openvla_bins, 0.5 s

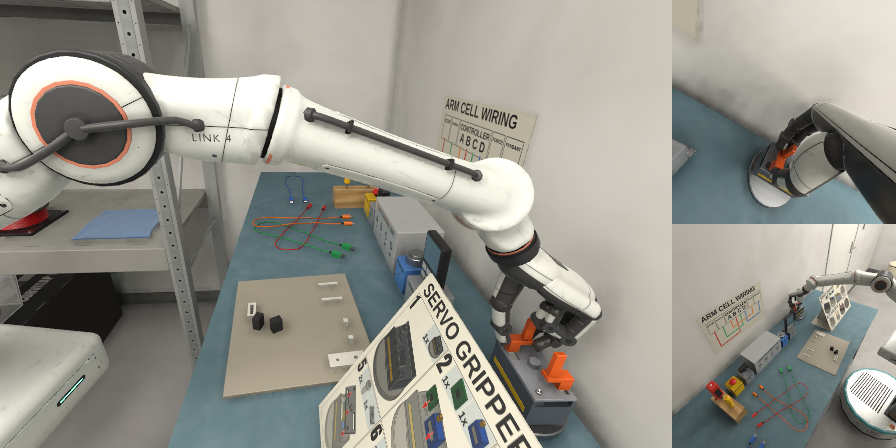R 312 187 557, -4 89 45, 100 2 5, 32, tips 22 39 177, 34 92 178, 8 93 178, -14 61 79, -31 60 72. Base. Camera 518, 4 -90 -44

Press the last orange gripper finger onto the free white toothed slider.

128 128 128 128 128 128 34 127 115 132 129 134 130 128 133 130 128 128 128 128 128 128 128 128 128
